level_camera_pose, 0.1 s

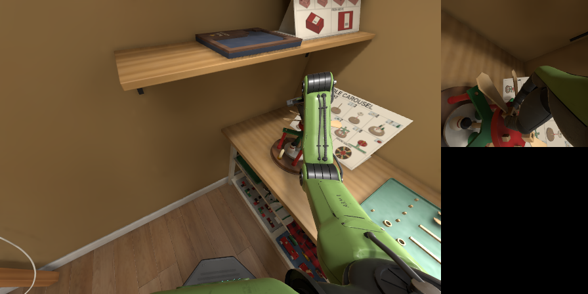R 369 394 536, 39 92 -9, 9 6 99, 7, tips 16 31 124, 16 60 125, 6 44 69, -10 41 61. Base. Camera 642, 0 73 68, 100 0 0
R592599384539592491509506599007t500500500i500500500m500500500r500500500 B500500500

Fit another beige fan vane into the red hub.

R592599384538592490510506599000t501505499i501496499
